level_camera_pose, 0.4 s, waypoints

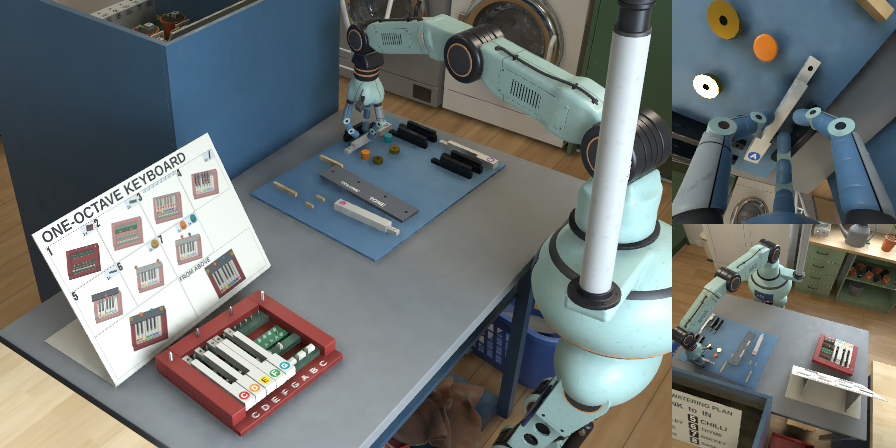R 82 1103 1920, 0 100 0, -76 0 65, 26, tips 0 -21 147, 18 10 147, -18 10 147. Base. Camera 1140, 1 59 81, 100 -1 0
R520776730500600500424500565026t500500500i500500500m500500500 B500500500

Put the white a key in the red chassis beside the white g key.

R520776730500600500424500565012t500507500i493496500m507496500
